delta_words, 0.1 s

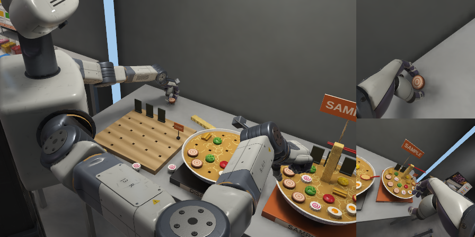R 308 577 614, 18 98 11, 85 -21 49, 35, tips 15 22 125, 24 71 125, 7 71 125, -10 40 66, -22 39 60. L -6 883 1487, 0 100 0, -53 0 -85, 52, tips 15 -14 125, 24 -80 125, 6 -80 125, -10 -40 66, -21 -39 60. Base. Camera 888, 2 56 83, 100 -3 0

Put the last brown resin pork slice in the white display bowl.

R right 0 open 1t500500500i500499500m500500500r500500500l500500500 L right 0 tipaway 0 close 1t500497500i500502500m500503500r500500499l500500499 B500500500
